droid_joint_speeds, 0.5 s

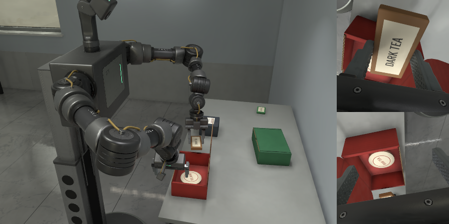R joints 89 49 -107 124 -53 -1 68, 413 -197 193, -3 41 -91, -100 -6 0, 110. L joints 84 30 -108 108 -59 -10 84, 473 150 126, 3 -20 -98, 99 16 0, 55. Torso joints 844. Base. Camera 594 -1092 935, -18 87 -46, 98 20 -2

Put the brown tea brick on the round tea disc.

[0.00, 0.00, 0.00, 0.00, 0.00, 0.00, 0.00, 0.00, -0.07, -0.62, 0.02, -0.37, -0.02, 0.03, 0.05, 0.55, 0.001, 0.000, 0.000, 0.000]
